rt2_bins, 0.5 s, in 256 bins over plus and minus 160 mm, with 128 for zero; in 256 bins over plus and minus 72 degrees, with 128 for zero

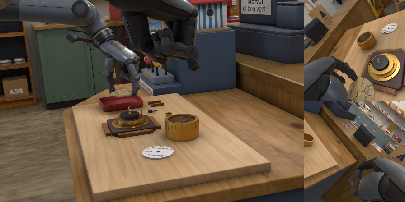R 516 -193 1085, 8 3 -100, 92 37 9, 0, tips 35 77 95, 30 110 120, 6 40 65, -13 38 60. L 558 388 936, 1 -1 -100, -76 65 -1, 40, tips 16 -8 124, 27 -84 125, 6 -45 64, -13 -42 57. Camera 383 -698 1195, 22 94 -26, 97 -24 -7

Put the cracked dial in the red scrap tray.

0 128 128 128 128 128 128 255 128 128 128 128 128 128 128 128 128 128 128 128 131 199 119 129 129 129 191 128 128 128 128 128 128 128 128 128 128 128 128
